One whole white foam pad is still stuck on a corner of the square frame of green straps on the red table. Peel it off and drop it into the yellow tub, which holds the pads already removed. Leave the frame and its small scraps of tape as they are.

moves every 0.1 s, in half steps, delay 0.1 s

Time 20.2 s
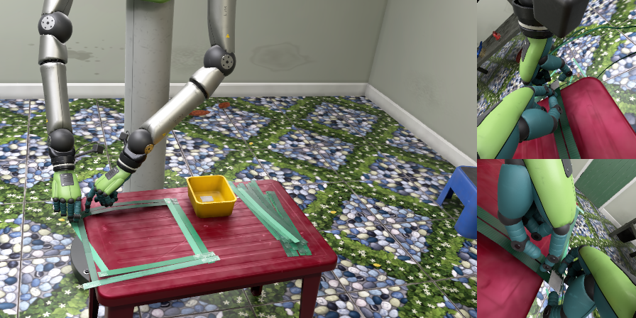C528 R409730573500600500539500408020t517523607i517571607m506544574r490540566l479539559e382613641 L434723581508600505586490550000t533422594i529390621m505459564r490462559l478463555e503622633

hold
R510498511502500501500
R505486505
R500478500e471520546
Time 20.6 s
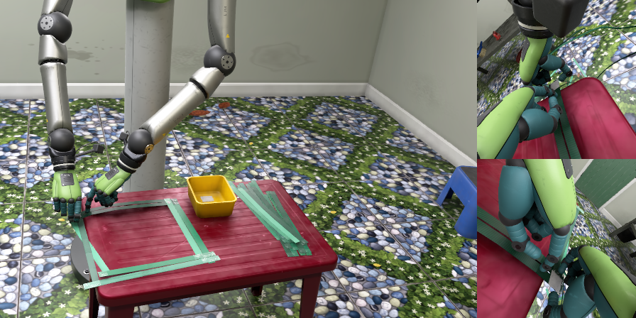C528 R410729574500600500538500408020t517523607i516573608m506544574r490540566l479539559e380614643 L434723581508600505586490550000t533422594i529391622m505459564r490462559l478463555e503622633

R499476498499500502500i500500501e479516540 L504502501i500501500
R499484502i500498499e486510527 L507500504
R505494503i501497499e498506514 L513502506
R509498505e506504510 L515502506i500499499
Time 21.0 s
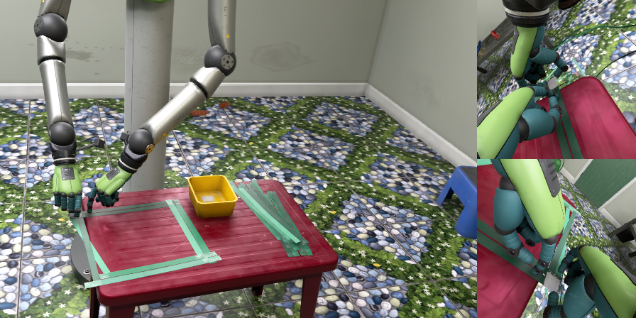C528 R410725574499600500538501408021t517523607i516573609m506544574r490540566l479539559e375618651 L435723582509599506586489549000t533422594i529393622m505459564r490462559l478463555e503622633

R511498505i500499499 L515500506
R511500507 L511500505i499499500
R511500505 L508500502
Li500499500
